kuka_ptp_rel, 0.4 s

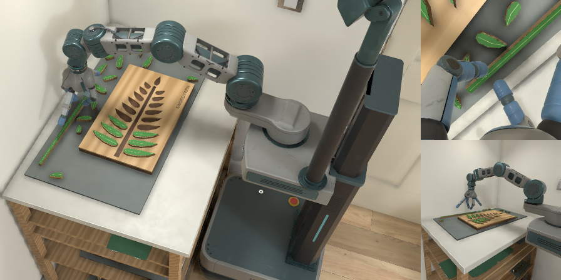R joints 4 -15 57 52 -2 67 16, 757 90 77, 7 2 -100, 100 -7 7, 18, tips 0 -19 157, 123 0 139, 0 18 157, -123 0 139. Torso joints 595. Base. Camera 91 1109 1491, 11 -58 -81, -95 -29 8

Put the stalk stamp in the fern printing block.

PTP_REL {A1 -8.26, A2 4.73, A3 8.87, A4 -15.73, A5 0.35, A6 6.84, A7 3.25}
GRIP(20.0)
